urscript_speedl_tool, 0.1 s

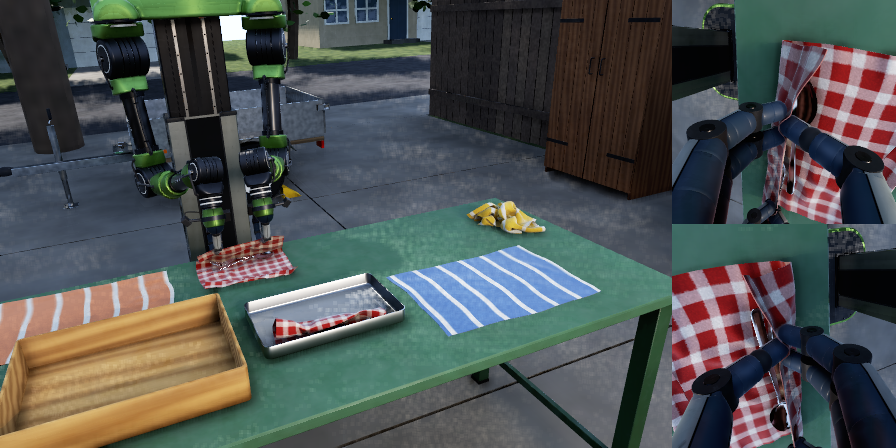R -374 610 1313, -12 94 31, -31 -33 89, 0, tips 0 -5 145, 12 4 147, -12 4 147. L -245 604 1360, -12 94 31, 36 33 -87, 0, tips 0 6 142, 12 -6 145, -12 -5 145. Base. Camera 673, -2 39 92, 100 5 0

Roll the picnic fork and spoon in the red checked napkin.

speedl(in_tool([-0.004, -0.048, 0.015, -0.39, 0.03, -0.01]), a=5) # right
rq_move(255) # right
set_thumb([0.000, 0.000, 0.000]) # right
set_index([0.000, 0.000, 0.000]) # right
set_middle([0.000, 0.000, 0.000]) # right
speedl(in_tool([0.006, 0.051, 0.016, 0.38, -0.02, 0.01]), a=5) # left
rq_move(255) # left
set_thumb([0.000, 0.000, 0.000]) # left
set_index([0.000, 0.014, -0.004]) # left
set_middle([0.000, 0.000, 0.000]) # left
set_base([0.000, 0.000, 0.00])
